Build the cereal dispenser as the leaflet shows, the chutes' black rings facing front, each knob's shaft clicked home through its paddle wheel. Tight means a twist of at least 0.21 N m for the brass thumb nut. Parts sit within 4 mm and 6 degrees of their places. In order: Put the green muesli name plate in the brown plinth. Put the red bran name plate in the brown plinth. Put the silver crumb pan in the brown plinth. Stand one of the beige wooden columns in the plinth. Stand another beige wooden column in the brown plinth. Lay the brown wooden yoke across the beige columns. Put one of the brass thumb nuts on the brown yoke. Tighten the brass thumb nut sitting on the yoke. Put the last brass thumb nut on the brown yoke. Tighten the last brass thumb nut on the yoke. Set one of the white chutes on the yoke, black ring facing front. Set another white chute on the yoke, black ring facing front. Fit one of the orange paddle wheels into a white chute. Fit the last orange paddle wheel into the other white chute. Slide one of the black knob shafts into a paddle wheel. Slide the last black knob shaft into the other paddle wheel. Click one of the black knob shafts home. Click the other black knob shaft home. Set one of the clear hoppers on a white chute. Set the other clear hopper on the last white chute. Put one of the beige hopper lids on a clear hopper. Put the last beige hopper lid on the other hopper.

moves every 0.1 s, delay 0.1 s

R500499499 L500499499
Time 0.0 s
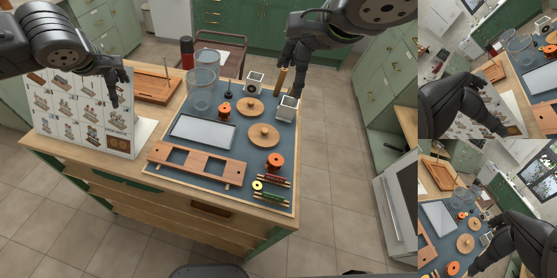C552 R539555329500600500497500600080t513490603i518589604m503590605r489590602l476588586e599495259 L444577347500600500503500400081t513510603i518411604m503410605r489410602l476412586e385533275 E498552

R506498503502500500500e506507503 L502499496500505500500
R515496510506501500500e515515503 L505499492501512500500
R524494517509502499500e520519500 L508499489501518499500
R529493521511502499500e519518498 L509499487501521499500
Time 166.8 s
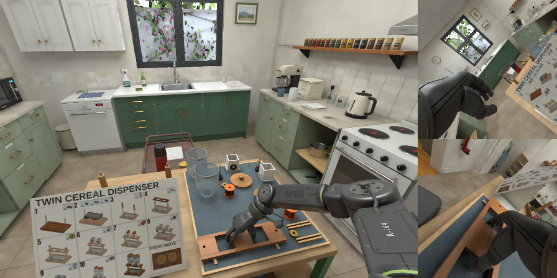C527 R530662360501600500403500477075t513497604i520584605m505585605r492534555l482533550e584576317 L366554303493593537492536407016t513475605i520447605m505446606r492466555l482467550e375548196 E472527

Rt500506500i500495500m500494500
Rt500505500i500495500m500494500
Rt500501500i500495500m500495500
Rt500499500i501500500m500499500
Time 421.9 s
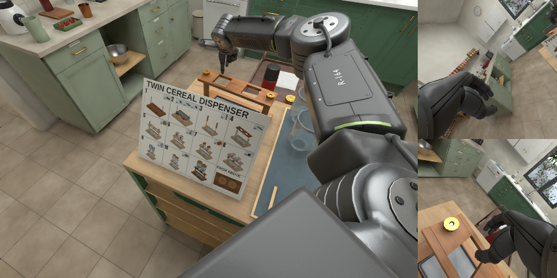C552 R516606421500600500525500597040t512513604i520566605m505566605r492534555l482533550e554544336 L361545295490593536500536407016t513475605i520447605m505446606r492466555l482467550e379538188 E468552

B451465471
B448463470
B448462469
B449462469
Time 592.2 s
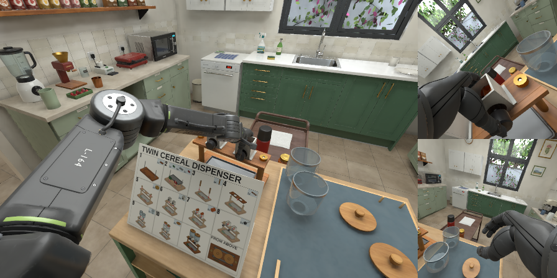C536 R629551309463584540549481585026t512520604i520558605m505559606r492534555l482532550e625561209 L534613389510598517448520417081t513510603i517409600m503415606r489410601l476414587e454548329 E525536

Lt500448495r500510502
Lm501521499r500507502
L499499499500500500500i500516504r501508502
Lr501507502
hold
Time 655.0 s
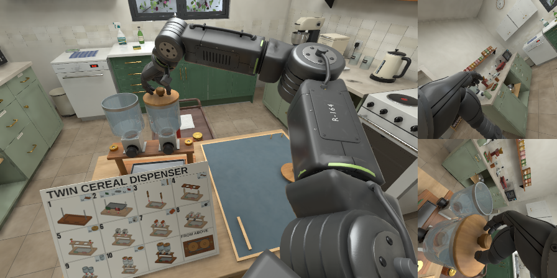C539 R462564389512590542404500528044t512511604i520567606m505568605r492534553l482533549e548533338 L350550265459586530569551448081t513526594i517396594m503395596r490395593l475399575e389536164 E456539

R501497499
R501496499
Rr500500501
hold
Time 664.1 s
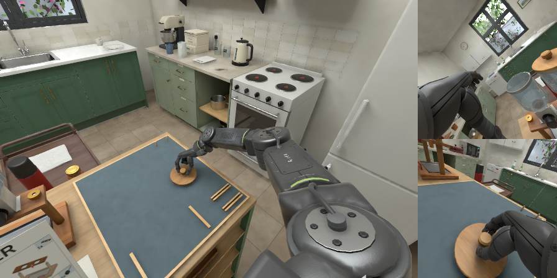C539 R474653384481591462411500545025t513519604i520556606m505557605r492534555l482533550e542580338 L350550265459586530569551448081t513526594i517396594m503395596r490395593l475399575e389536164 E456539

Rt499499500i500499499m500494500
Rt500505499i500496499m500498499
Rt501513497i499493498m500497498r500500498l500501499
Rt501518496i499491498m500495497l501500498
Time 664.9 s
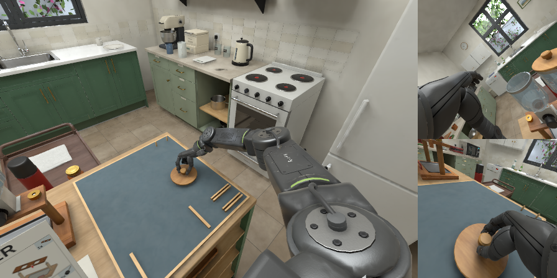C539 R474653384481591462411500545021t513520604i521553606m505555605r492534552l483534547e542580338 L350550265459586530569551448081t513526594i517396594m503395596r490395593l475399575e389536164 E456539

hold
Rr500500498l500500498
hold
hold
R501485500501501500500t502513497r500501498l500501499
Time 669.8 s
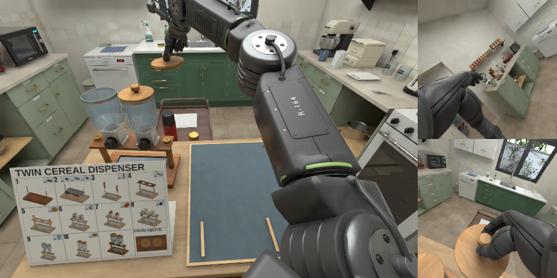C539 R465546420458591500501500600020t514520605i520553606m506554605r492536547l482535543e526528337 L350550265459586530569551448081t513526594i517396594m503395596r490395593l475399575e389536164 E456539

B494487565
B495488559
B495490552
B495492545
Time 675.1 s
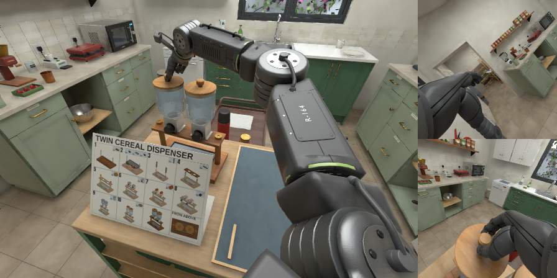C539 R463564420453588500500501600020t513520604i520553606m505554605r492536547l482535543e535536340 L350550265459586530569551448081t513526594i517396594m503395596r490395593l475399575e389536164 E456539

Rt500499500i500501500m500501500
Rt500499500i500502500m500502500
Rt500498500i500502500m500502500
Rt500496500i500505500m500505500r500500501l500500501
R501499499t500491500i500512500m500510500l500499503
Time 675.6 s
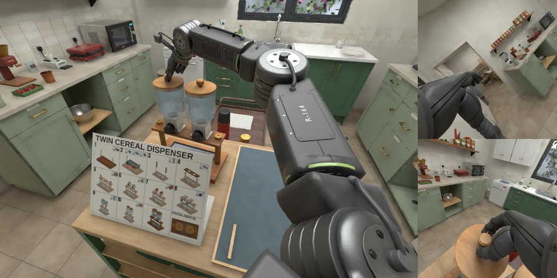C539 R463564420453588500500501600028t513517604i521557606m505558606r492536547l482535543e535536340 L350550265459586530569551448081t513526594i517396594m503395596r490395593l475399575e389536164 E456539

Rt500493500i499511499m500509500r500498505
Rt500497500r500499503l501498504
Rl500499502
Rr500500502
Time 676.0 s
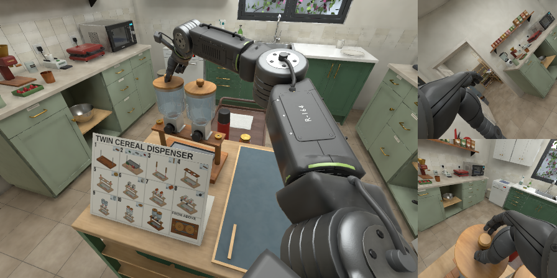C539 R463564420453588500500501600044t513511604i520568605m505567606r492534552l482533547e535536340 L350550265459586530569551448081t513526594i517396594m503395596r490395593l475399575e389536164 E456539

Rl500500501
hold
R501498498r500500502l500500501
R501497499l500500501
R501496499l500500501
Rr500499501l501499502
hold
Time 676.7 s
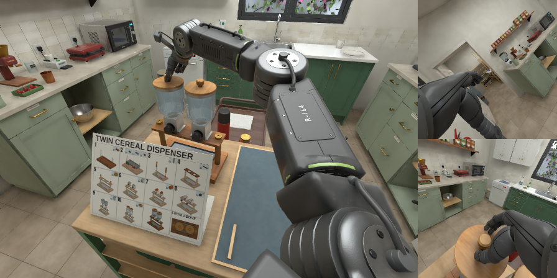C539 R463564420453588500500501600044t513511604i520568605m505567606r492534554l482533549e535536340 L350550265459586530569551448081t513526594i517396594m503395596r490395593l475399575e389536164 E456539

hold
hold
R511488499
R522478501501499500500
R539478505503498499500e522494498
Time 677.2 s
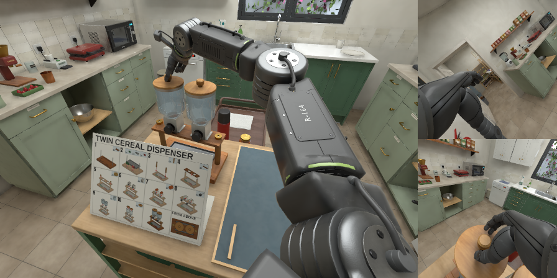C539 R465562420453588500500500600044t513511604i520568605m505567606r492533555l482532550e536535340 L350550265459586530569551448081t513526594i517396594m503395596r490395593l475399575e390536164 E456539

R553485510505497498500e532497496
R562492513507496497500
R567497515508495496500
R568499516508495496500
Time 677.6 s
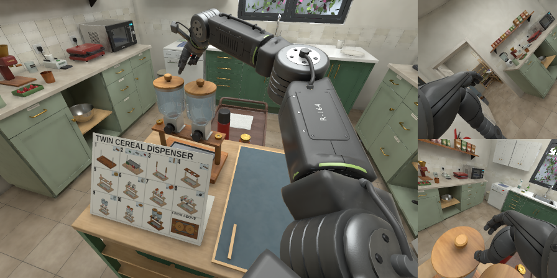C539 R481557423455589503497495600044t513511604i520568605m505567606r492533555l482532550e548535339 L350550265459586530569551448081t513526594i517396594m503395596r490395593l475399575e389536164 E456539

R568500516508495496500
R568499516508495496500
R568499515508495496500
R568499515508495496500
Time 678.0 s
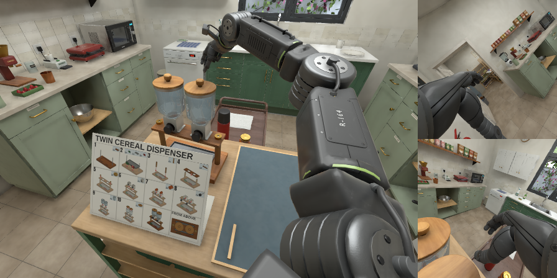C539 R502557429458590508490487599044t513511604i520568605m505567606r492533555l482532550e558539337 L350550265459586530569551448081t513526594i517396594m503395596r490395593l475399575e389536164 E456539

R565499515507495496500
R548500510505496497500
R527500505
hold
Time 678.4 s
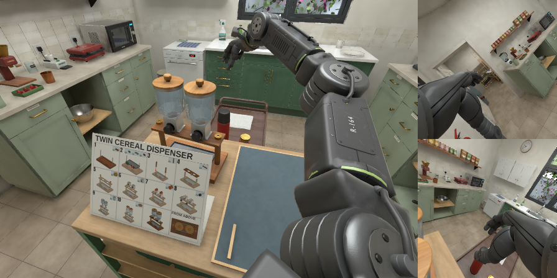C539 R521557434461591512485480597044t513511604i520568605m505567606r492533555l482532550e562541336 L350550265459586530569551448081t513526594i517396594m503395596r490395593l475399575e389536164 E456539

hold
hold
hold
hold
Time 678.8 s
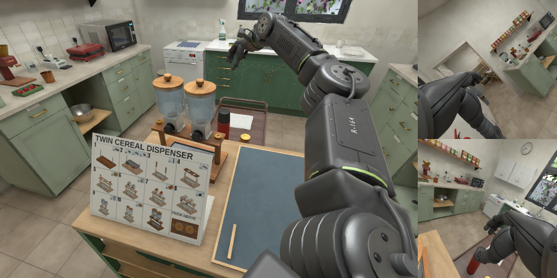C539 R522557434462591513484480597044t513511604i520568605m505567606r492533555l482532550e562541336 L350550265459586530569551448081t513526594i517396594m503395596r490395593l475399575e389536164 E456539

hold
hold
R499499498
hold
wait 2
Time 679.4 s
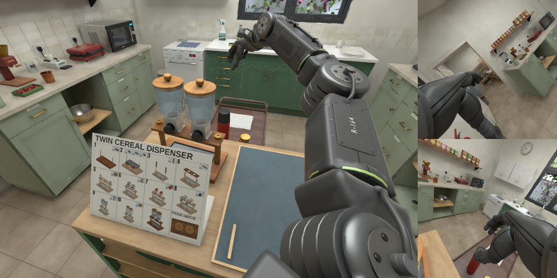C539 R522557434462591513484480597044t513511604i520568605m505567606r492533555l482532550e562541336 L350550265459586530569551448081t513526594i517396594m503395596r490395593l475399575e389536164 E456539

hold
hold
hold
hold
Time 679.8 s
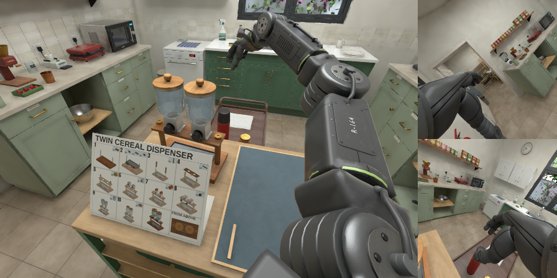C539 R522557434462591513484480597044t513511604i520568605m505567606r492533555l482532550e562541336 L350550265459586530569551448081t513526594i517396594m503395596r490395593l475399575e389536164 E456539

hold
hold
hold
hold
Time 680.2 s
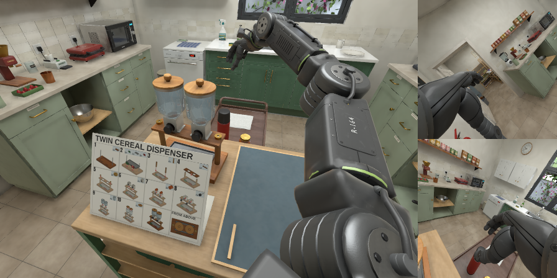C539 R522557434462591513484480597044t513511604i520568605m505567606r492533555l482532550e562541336 L350550265459586530569551448081t513526594i517396594m503395596r490395593l475399575e389536164 E456539

done
